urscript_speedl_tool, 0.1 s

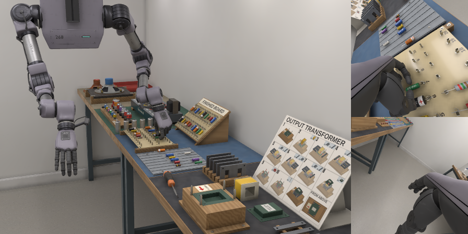R -386 615 1507, -1 100 0, 24 0 -97, 96, tips 15 -12 123, 26 105 124, 5 106 125, -16 106 122, -40 102 103. L -75 684 2079, -9 95 29, -53 -30 80, 5, tips 15 -33 108, 22 -60 109, 5 -45 63, -12 -42 56, -28 -39 51. Base. Camera 1516, 0 27 96, 100 -1 0

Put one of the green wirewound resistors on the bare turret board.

speedl(in_tool([0.000, 0.000, 0.000, 0.00, 0.00, 0.00]), a=5) # right
rq_move(0) # right
set_thumb([0.000, 0.000, 0.000]) # right
set_index([0.000, 0.000, 0.000]) # right
set_middle([0.000, 0.000, 0.000]) # right
set_ring([0.000, 0.000, 0.000]) # right
set_little([0.000, 0.000, 0.000]) # right
speedl(in_tool([-0.001, 0.017, -0.078, 0.00, 0.00, 0.00]), a=5) # left
rq_move(242) # left
set_thumb([0.000, 0.000, 0.000]) # left
set_index([0.000, 0.000, 0.000]) # left
set_middle([0.000, 0.005, 0.015]) # left
set_ring([-0.001, 0.005, 0.015]) # left
set_little([-0.001, 0.005, 0.010]) # left
set_base([0.000, 0.000, 0.00])
